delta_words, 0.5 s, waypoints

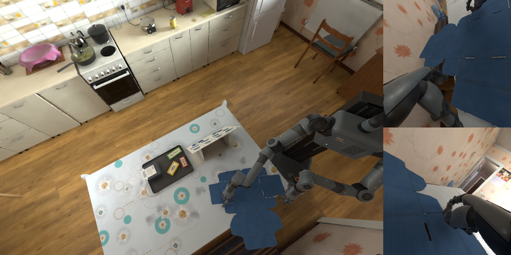R 169 1395 70, -21 94 -26, -59 -33 -74, 0, tips 35 77 94, 30 110 120, 6 40 65, -13 38 60. L 607 1354 108, 12 98 17, 57 -21 80, 96, tips 17 13 122, 29 -106 123, 6 -107 125, -18 -107 121. Base. Camera 1403, -6 89 44, 100 7 0

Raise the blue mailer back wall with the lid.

R left 5 down 11 near 2t500500500i500500500m500500500r500500500 L left 5 down 15 away 1 B500500500
